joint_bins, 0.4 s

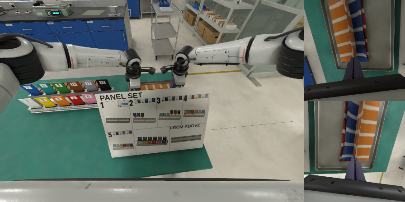R joints 98 17 -124 69 -81 52 -45, 626 -128 59, 26 3 -96, 96 10 27, 2. L joints 94 14 -114 72 -94 63 -22, 602 89 59, 27 3 -96, -96 -11 -27, 2. Torso joints 396. Base. Head 0 52. Camera 145 0 538, 62 0 -79, 0 -100 0

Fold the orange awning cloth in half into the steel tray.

126 130 126 134 127 127 131 2 125 129 127 134 127 127 133 2 128 128 128 128 128 128
